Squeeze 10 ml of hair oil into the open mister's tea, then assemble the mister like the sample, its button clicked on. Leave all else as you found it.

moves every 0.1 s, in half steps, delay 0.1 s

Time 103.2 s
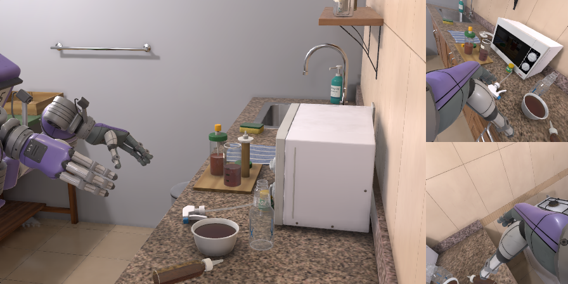C517 R441589487571556543554495416096t515488623i521606624m504606625r487607622e386589418 L443615581558565452444490418096t515512623i521394624m504394625r487393622e375620642

hold
R500496500 L500496500
R498488500e507498503 L500488500e505496497
R498476500e509490504 L498476500e507488497
R500466500e507480503 L500466500e507478495
R500456500e505472505 L500456500e511474494
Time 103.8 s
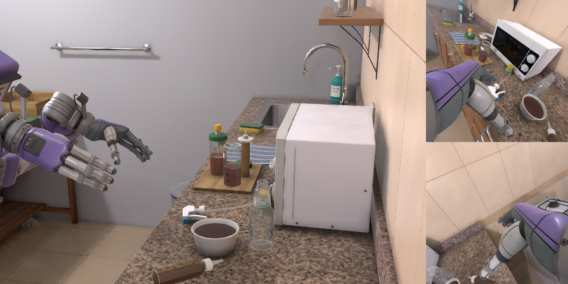C517 R441585487571556543554495416096t515488623i521606624m504606625r487607622e387588419 L442612581558565452444490418096t515512623i521394624m504394625r487393622e376619642

R498448502500500498500e505466507 L500448500500500498500e518472489
R498446502e501462506 L498446500e518470489
R500452500e499462504 L500452500e514470492
R500456500e497464504 L500456500e505466495
R500460500e498466502 L500460500e503468496
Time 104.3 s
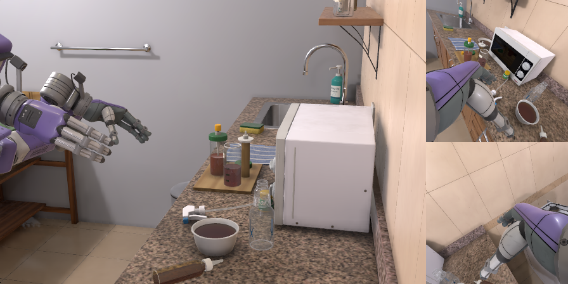C517 R440572487571555543554495416096t515488623i521606624m504606625r487607622e388579420 L442598581559565452443491418096t515512623i521394624m504394625r487393622e380611640

R498458500e498464502 L498458500e505466495
R498458500e496462501 L500460500e501464496
R500458500e496460501 L500458500e501462496
R500456500e494458501 L498454500e499460496
R498450500500500498500e491454502 L498450500e499458496
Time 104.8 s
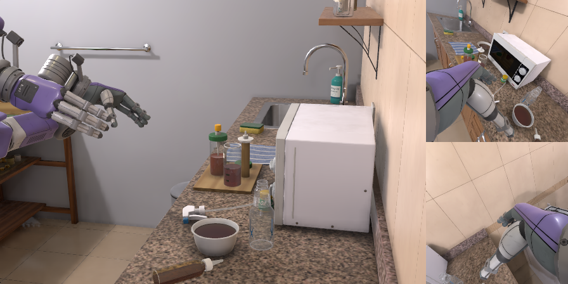C517 R440559487571555543554495416096t515488623i521606624m504606625r487607622e386566421 L442585581559565452443491418096t515512623i521394624m504394625r487393622e381599638

R498452500e489456502 L500454500e496458497
R498458500e489460502 L500458500e494462499
R500460500e489460502 L500458500500500498500e494464497
R500460500e487458502 L498458500e493464497
R500460500e487458502 L500460500e493462495
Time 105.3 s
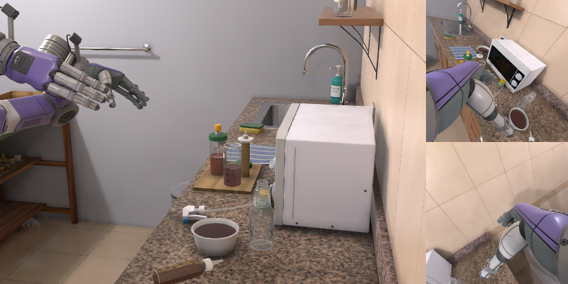C517 R440548487572555543554494416096t515488623i521606624m504606625r487607622e384557421 L442575581560564452443491418096t515512623i521394624m504394625r487393622e380591637

R500460500e485460503 L500460500e493464495
R502462500e485462503 L502462500e493466493
R502472500500500502500e485468503 L502472500500500502500e491472492
R504484499e484474501 L504484499e485478493
R506496499500500502500 L504496499500500502500e491492492
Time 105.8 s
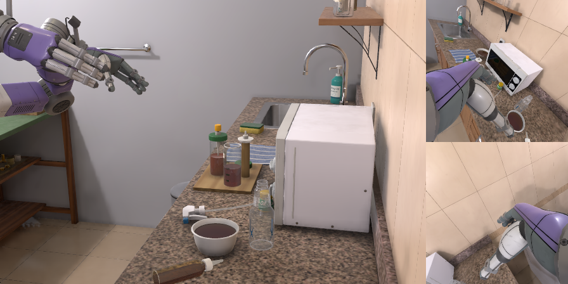C517 R440539487571555543554495416096t515488623i521606624m504606625r487607622e379546422 L442565581559565452443491418096t515512623i521394624m504394625r487393622e377581635

R506504499 L502504498500500502500e499502494
L502508500e507508495
Le505500497
hold
hold
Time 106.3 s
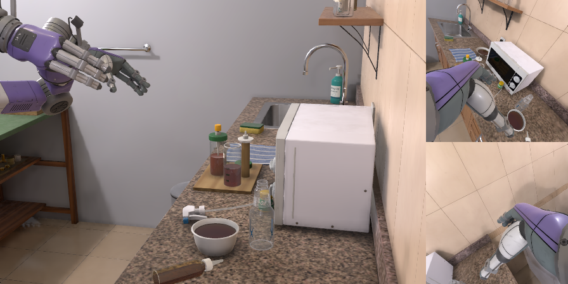C517 R441540487571556543554495416096t515488623i521606624m504606625r487607622e379546421 L443566581558565452443490418096t515512623i521394624m504394625r487393622e377582635

B500501500
B501503500
B502505499
B503508499
B504511498
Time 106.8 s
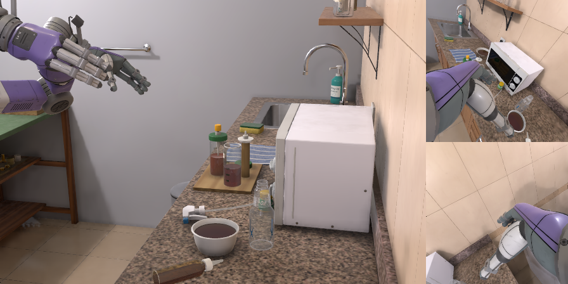C517 R442539488571556543554495416096t515488623i521606624m504606625r487607622e379546423 L443566582558565452443490418096t515512623i521394624m504394625r487393622e378582636

B505514498
B506516498
B507519498
B507522497
B508524497
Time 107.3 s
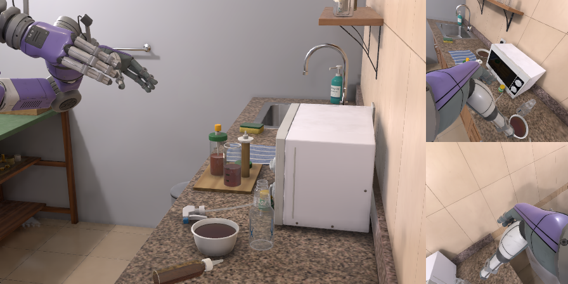C517 R446539496572556542553495416096t515488623i521606624m504606625r487607622e383546432 L448566590558565451443490419096t515512623i521394624m504394625r487393622e383582645

B509526496
B510528496
B511530496
B512532496
B512533496
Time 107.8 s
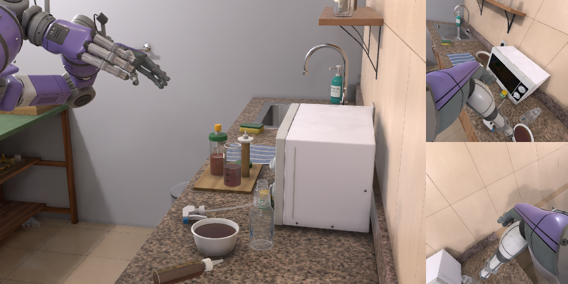C517 R451539508572556541552495415096t515488623i521606624m504606625r487607622e387546442 L455566601557565450442490419096t515512623i521394624m504394625r487393622e390582656

B512534495
B513536495
B514538495
B514539495
B514540495
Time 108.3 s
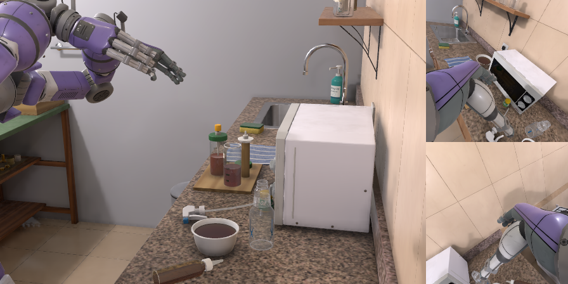C517 R460539524573556540551495414096t515488623i521606624m504606625r487607622e394546459 L466566617556565449440490421096t515512623i521394624m504394625r487393622e401582672

B514539495
B514540494
B514540494
B515541495
B515540495
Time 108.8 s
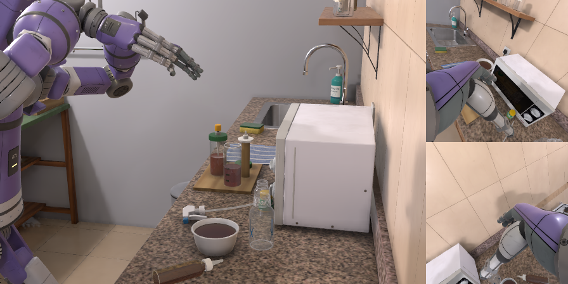C517 R470539542574556538549495413096t515488623i521606624m504606625r487607622e403546478 L477566635555565448439490422096t515512623i521394624m504394625r487393622e414582691

B515541495
B514540495
B514539495
B513538494
B513537495
